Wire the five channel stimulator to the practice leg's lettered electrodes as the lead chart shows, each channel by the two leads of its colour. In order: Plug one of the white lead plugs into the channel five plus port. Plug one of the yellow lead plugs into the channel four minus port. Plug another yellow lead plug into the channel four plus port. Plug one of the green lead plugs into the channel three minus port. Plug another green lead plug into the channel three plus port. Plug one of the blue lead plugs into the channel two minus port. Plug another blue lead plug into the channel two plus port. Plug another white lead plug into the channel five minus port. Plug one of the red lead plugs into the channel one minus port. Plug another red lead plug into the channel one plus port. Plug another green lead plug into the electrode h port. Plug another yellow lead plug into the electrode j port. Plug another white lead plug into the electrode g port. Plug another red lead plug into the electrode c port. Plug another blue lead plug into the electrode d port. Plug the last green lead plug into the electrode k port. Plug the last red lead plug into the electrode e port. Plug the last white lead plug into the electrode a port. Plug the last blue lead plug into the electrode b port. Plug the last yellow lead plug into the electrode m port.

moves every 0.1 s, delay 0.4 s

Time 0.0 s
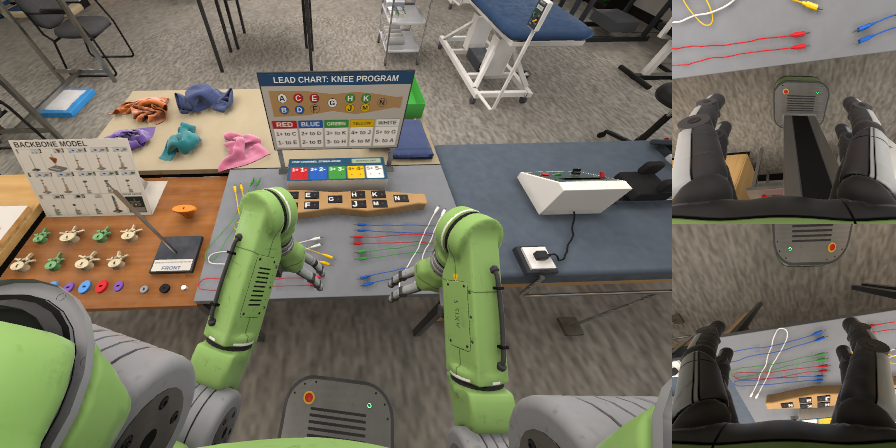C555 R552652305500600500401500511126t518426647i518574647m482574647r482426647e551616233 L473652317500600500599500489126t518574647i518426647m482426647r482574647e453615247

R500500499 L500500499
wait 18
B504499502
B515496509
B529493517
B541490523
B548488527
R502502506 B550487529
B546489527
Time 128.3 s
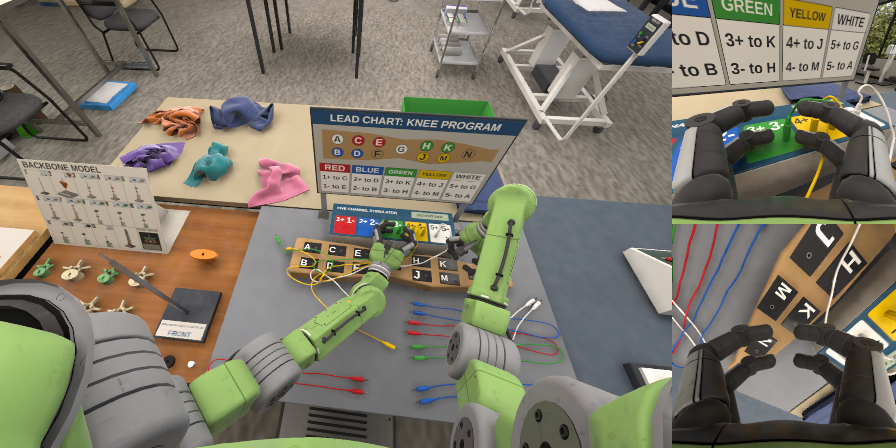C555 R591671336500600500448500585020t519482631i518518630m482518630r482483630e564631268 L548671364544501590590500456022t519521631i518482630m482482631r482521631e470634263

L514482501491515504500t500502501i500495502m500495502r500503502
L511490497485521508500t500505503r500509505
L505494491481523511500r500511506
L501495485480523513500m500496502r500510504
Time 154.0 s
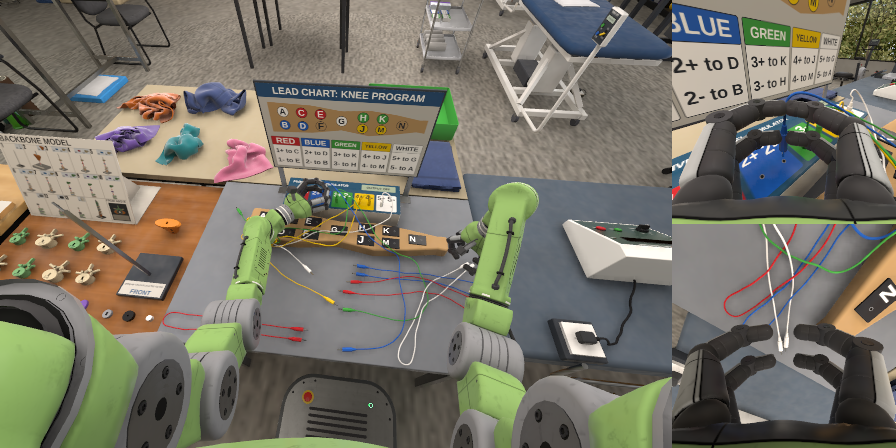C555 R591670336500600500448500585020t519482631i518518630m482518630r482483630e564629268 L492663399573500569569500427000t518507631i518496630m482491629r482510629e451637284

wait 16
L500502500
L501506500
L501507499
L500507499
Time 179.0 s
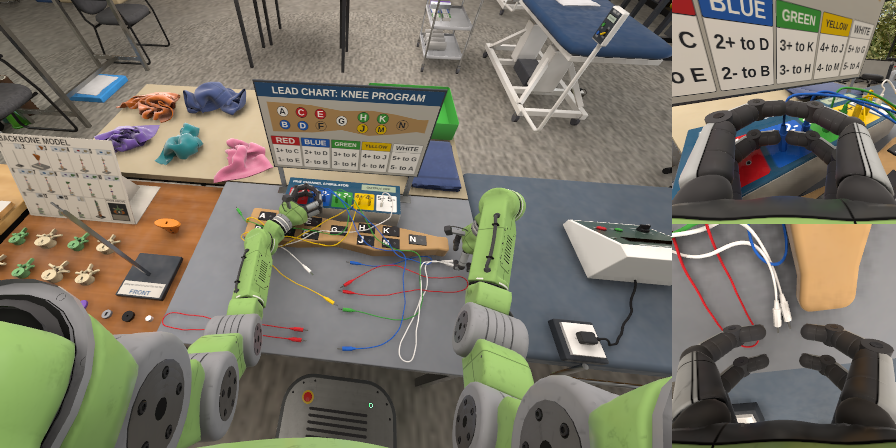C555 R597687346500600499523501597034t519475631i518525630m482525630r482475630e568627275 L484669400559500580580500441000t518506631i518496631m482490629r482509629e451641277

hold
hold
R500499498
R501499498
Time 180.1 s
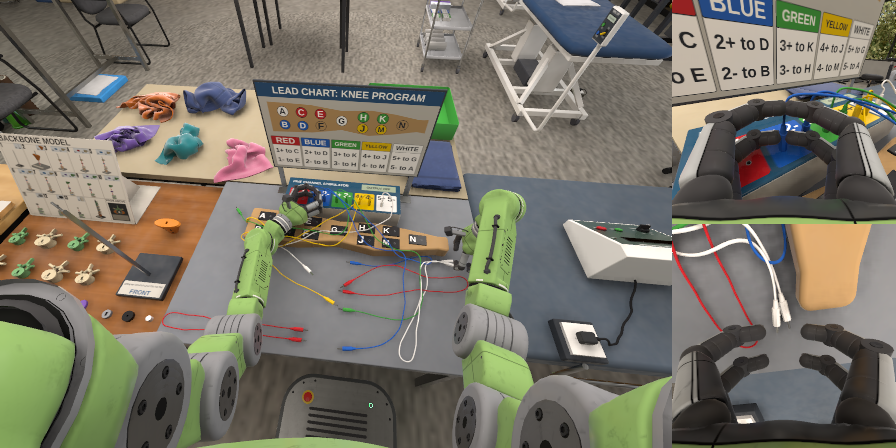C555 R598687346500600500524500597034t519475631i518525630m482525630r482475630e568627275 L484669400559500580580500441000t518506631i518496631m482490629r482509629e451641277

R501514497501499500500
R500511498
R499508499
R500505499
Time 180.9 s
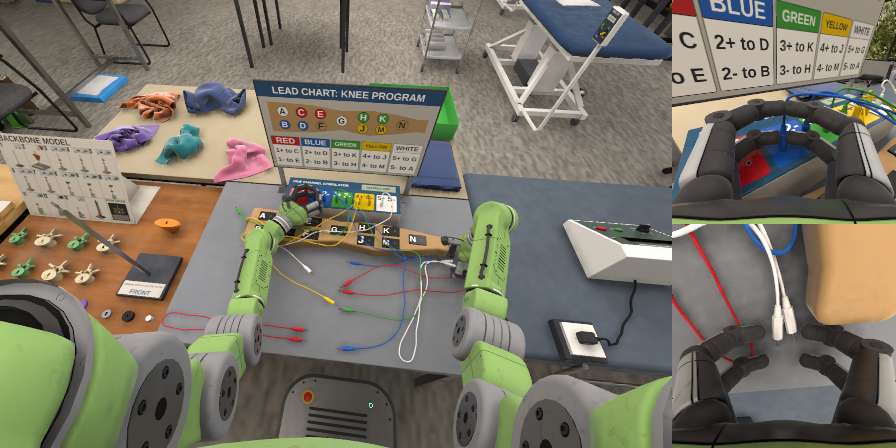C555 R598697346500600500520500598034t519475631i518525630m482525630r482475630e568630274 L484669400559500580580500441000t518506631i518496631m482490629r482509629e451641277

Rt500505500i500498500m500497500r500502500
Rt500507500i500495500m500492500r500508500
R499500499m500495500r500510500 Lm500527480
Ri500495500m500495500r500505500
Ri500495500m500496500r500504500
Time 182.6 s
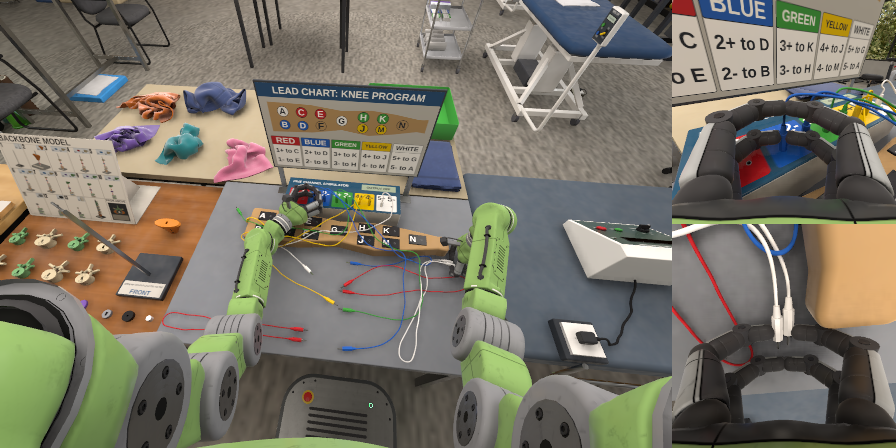C555 R598698346500600500520500598016t519483630i518516630m482508627r482492627e568630274 L484669400559500580580500441000t518506631i518496631m482490629r482510629e452641277

Rt500503499i500496499
Rt500503498
Ri500495498
Rt500503498
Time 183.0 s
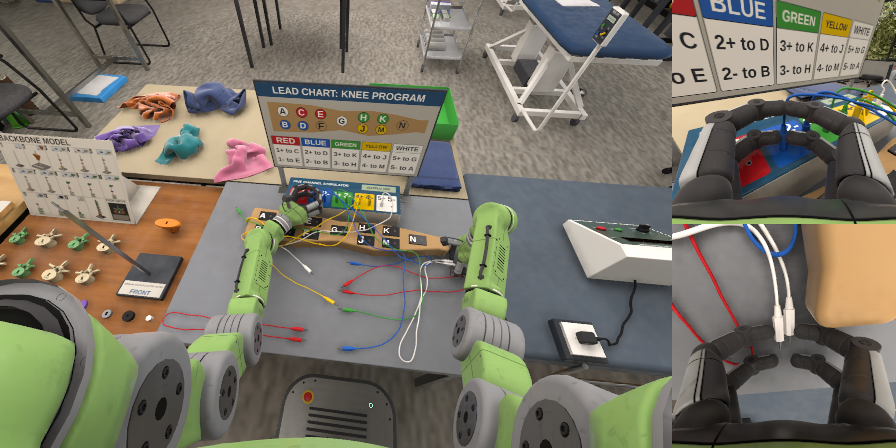C555 R598698346500600500520500598018t518484632i518518632m482515630r482486631e568630275 L484669400559500580580500441000t518506631i518496631m482490629r482510629e452641278

Rt500503498i500494498
Ri500494497
Rt500503498
Ri500493497
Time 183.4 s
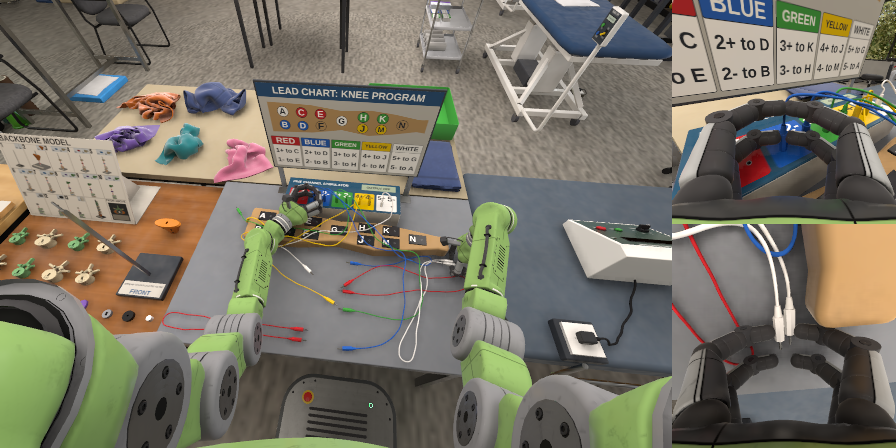C555 R598698346500600500520500598017t518484632i518518632m482515630r482486631e568630275 L484669400559500580580500441000t518506631i518496631m482490629r482510629e451641278

Rt500504497
Ri500493497
Rt501504498i500493497
hold
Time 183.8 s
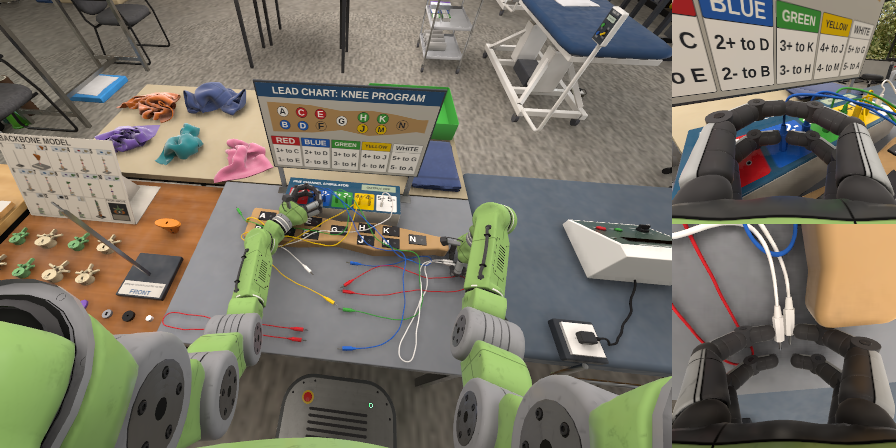C555 R598698346500600500520500598017t518484631i518517631m482515630r482486631e568630275 L484669400559500580580500441000t518506631i518496631m482490629r482510629e451641278

Ri500492496
hold
Ri500492496
Ri500492496
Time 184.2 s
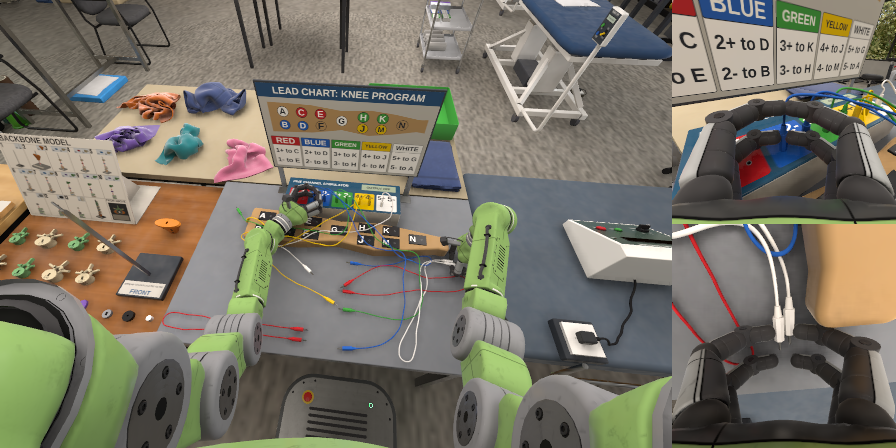C555 R598698346500600500520500598016t519485630i518517631m482515630r482486631e568630275 L484669400559500580580500441000t518506631i518496631m482490629r482510629e451641278

Ri500492497
Rt500505498
R503500499
R509500497i500492497
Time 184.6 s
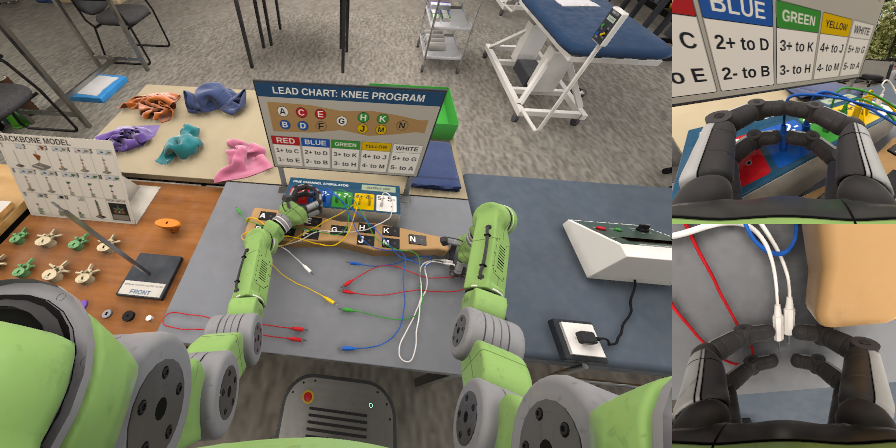C555 R598698346500600500520500598016t519484631i518516630m482515630r482486631e568630275 L484669400559500580580500441000t518506631i518496631m482490629r482510629e451641278

R515500496
R516500496t499505497i500491497
R516500497
R516500497t499506497
R516500496
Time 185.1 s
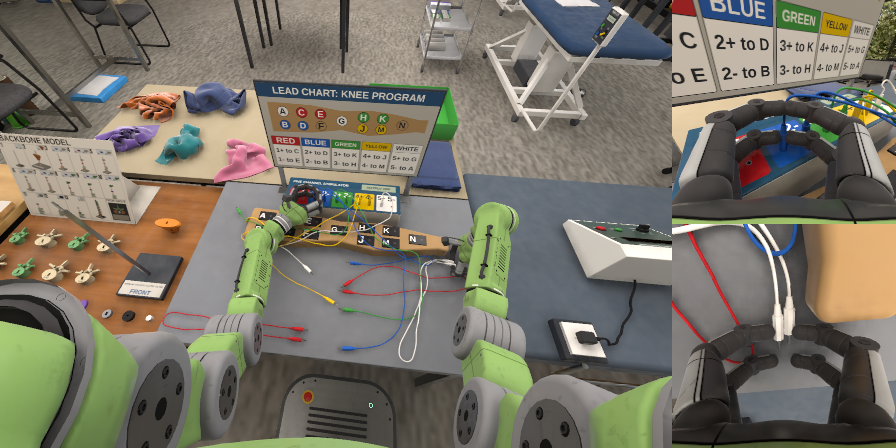C555 R600698346500600500520500598015t519484631i518516630m482515630r482486631e569630275 L484669400559500580580500441000t518506631i518496631m482490629r482510629e452641278

R516501496
R513501496
Li500528475
Rt500507497
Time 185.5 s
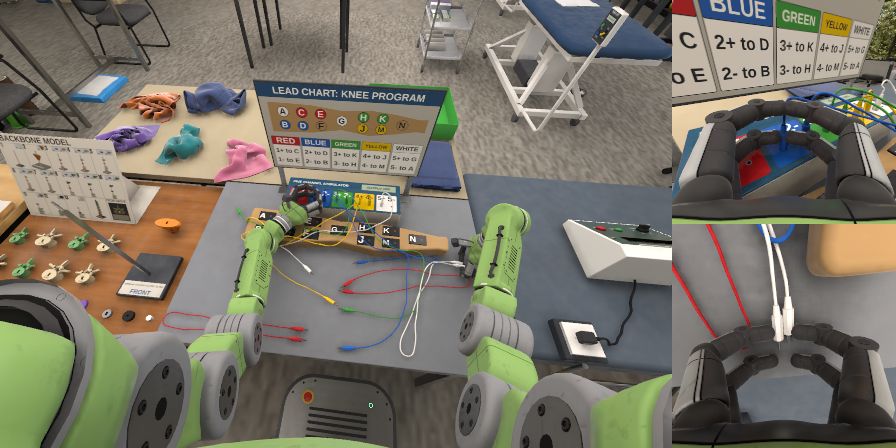C555 R607698345500600500520500598015t518484631i518515631m482515630r482486631e572629276 L484669400559500580580500441000t518506631i518496631m482490630r482510629e452641278

hold
hold
hold
hold
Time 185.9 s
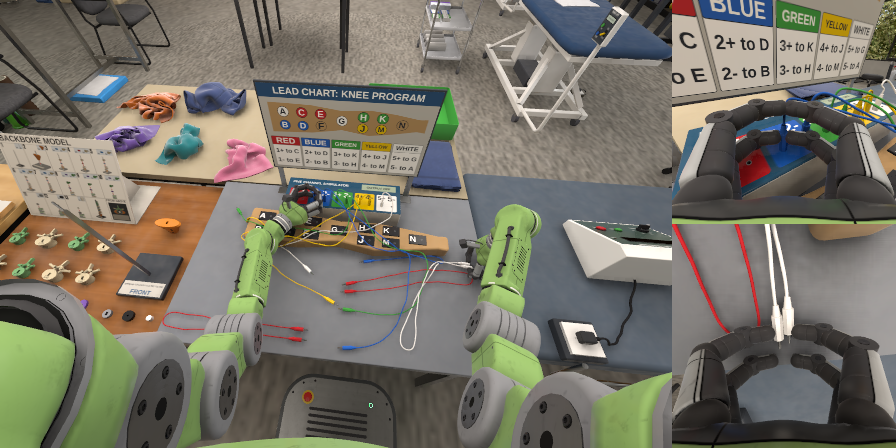C555 R611698344500600500520500598015t518484631i518515631m482515630r482486631e574629277 L484669400559500580580500441000t518506631i518496631m482490630r482510629e452641278

hold
R500499499500500500500
Rt501507497
Ri500491496
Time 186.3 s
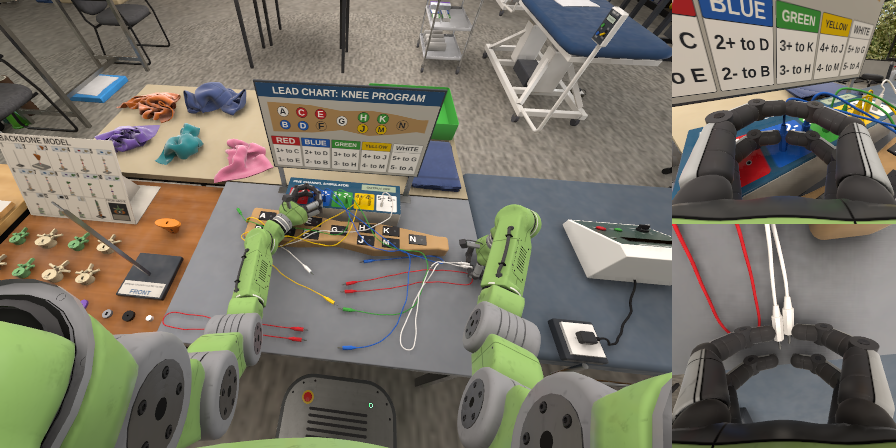C555 R611698344500600500520500598015t518485631i518515631m482515630r482486631e574629276 L484669400559500580580500441000t518506631i518496631m482490630r482510629e452641278

hold
Rt500502498i500496496m500505500r500495500
Rt500499498i500498496m500507500r500493500
Rt500498498i500499496
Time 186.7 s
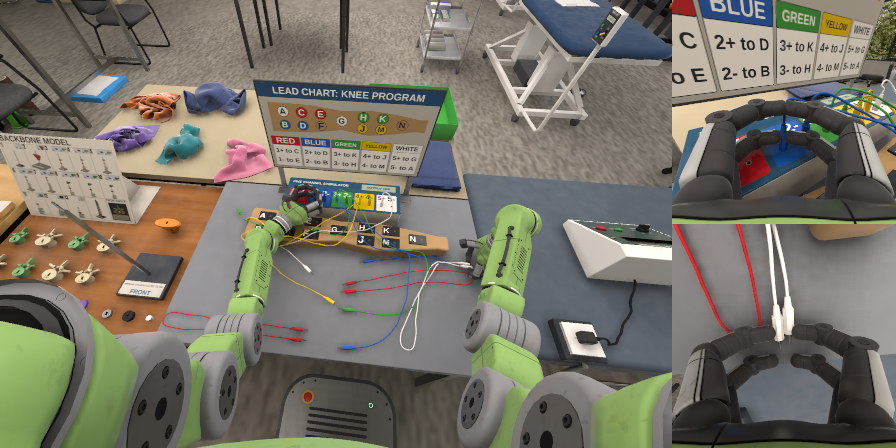C555 R611697344499600500520500598015t518485631i518516631m482515630r482486631e574628276 L484669400559500580580500441000t518506631i518496631m482490630r482510629e452641278

Rt500498499i500500498m500503500
Rt500498500i500501499
Ri500502500
Rt500498501i500504502
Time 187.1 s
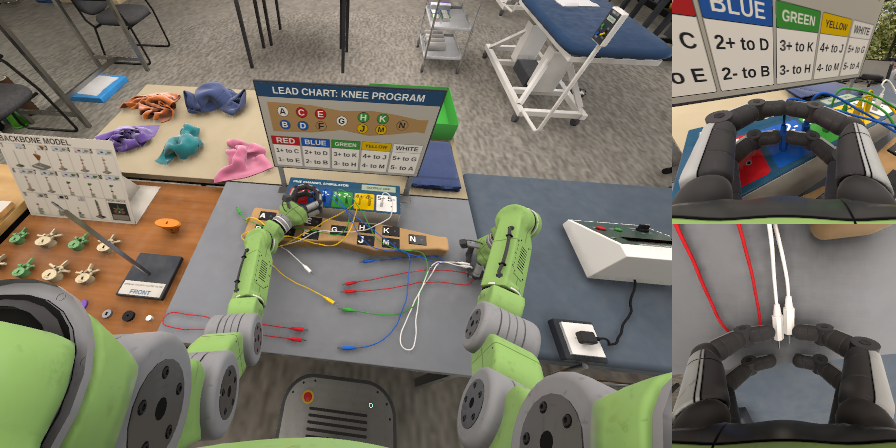C555 R611698344500600500520500598016t519484630i518516630m482518630r482482631e574629276 L484669400559500580580500441000t518506631i518496631m482490630r482510629e451641278

Rt500498501i500504503
Rt500498501
Ri500502501
hold
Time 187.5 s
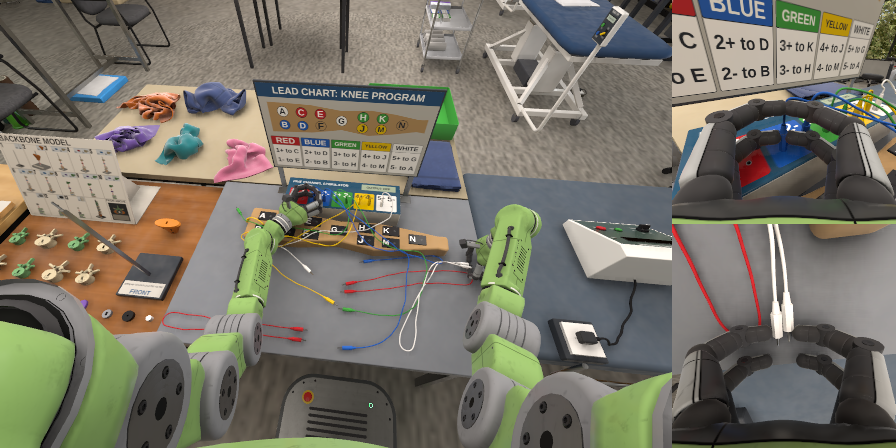C555 R611698344500600500520500598020t519481629i518517628m482521630r482479631e574629276 L484669400559500580580500441000t518506631i518496631m482490630r482510629e451641278

R500497499
R500493499
R500489499
R500488499
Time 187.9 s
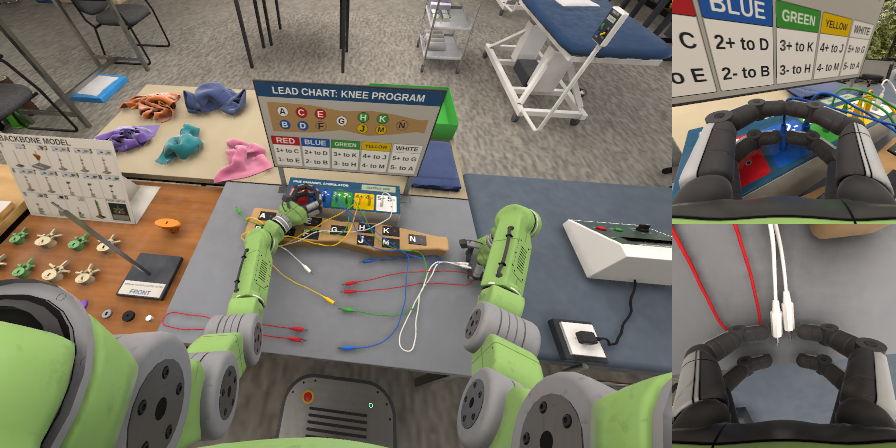C555 R611698344500600500520500598025t519479630i518520630m482521630r482479631e574629276 L484669400559500580580500441000t518506631i518496631m482490630r482510629e451641278

hold
hold
hold
hold
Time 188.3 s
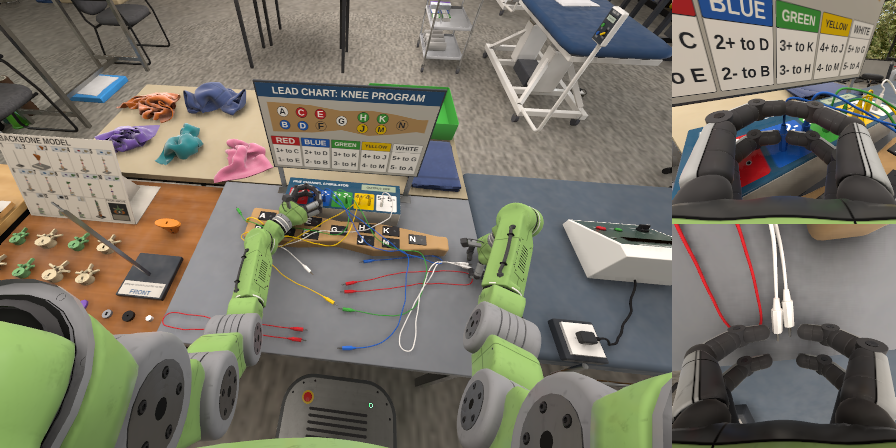C555 R611695344500600500520500598026t519479630i518521631m482521630r482479631e573628276 L484669400559500580580500441000t518506631i518496631m482490630r482510629e451641278

hold
R494494499t500502500i500498500m500498500r500502500
R489488498500499500500t500502499i500497499m500497499r500503499
R487486498t500508496i500488494m500488494r500512494
R488487498500499500500t500501499i500498499m500498499r500502499
